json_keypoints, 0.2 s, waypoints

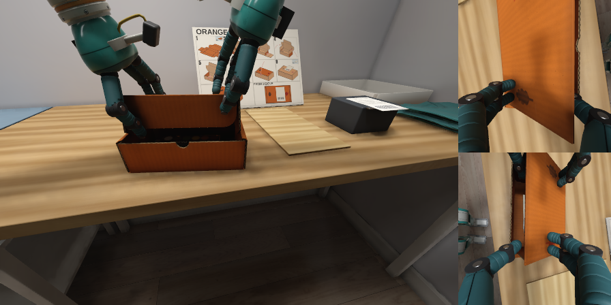R 482 7 931, 18 35 -92, 97 11 24, 39, tips 0 -29 146, 12 28 147, -12 28 147. L 503 153 890, 21 -21 -96, -97 5 -22, 69, tips 0 47 145, 12 -37 146, -12 -39 146. Base. Head 0 32. Camera 193 0 997, 85 0 -53, 0 -100 0
{"right": {"points": [460.1, -34.7, 1040.9, 453.4, 3.5, 923.5, 510.8, 10.2, 937.5], "thumb": [0.0, -29.0, 145.7], "index": [11.5, 27.5, 146.6], "middle": [-11.5, 27.6, 146.7]}, "left": {"points": [477.4, 177.2, 1004.8, 459.5, 154.7, 880.2, 545.7, 150.4, 900.0], "thumb": [0.0, 47.3, 145.3], "index": [11.5, -37.3, 146.0], "middle": [-11.5, -39.5, 145.8]}, "base": [0.0, 0.0, 0.000], "head": [-0.001, 0.557]}

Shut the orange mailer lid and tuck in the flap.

{"right": {"points": [465.7, -34.5, 1027.8, 459.2, 3.9, 910.4, 516.8, 10.6, 924.6], "thumb": [0.0, -29.3, 145.7], "index": [11.5, 27.8, 146.6], "middle": [-11.5, 27.9, 146.8]}, "left": {"points": [478.4, 177.2, 1000.7, 466.5, 154.5, 878.1, 536.5, 151.0, 892.9], "thumb": [0.0, 41.6, 145.3], "index": [11.5, -32.1, 146.0], "middle": [-11.5, -31.9, 145.8]}, "base": [0.1, 0.0, 0.000]}
